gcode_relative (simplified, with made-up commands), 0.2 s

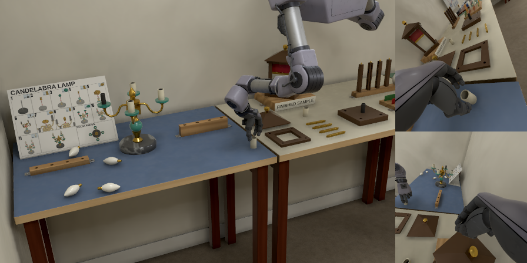R 395 -256 376, -21 25 -94, 66 75 5, 0, tips 15 41 124, 21 52 125, 5 49 125, -12 41 60, -27 39 55. L 177 212 55, 0 0 -100, -22 98 0, 43, tips 15 -18 124, 23 -76 125, 5 -75 125, -11 -40 66, -27 -38 59. Base. Camera -996 1482 831, 71 -58 -40, -65 -75 -5

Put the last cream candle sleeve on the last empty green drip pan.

T2 G91 G1 X0.3 Y-0.8 Z-12.7 A0.0 B0.0 C0.0 S43.2
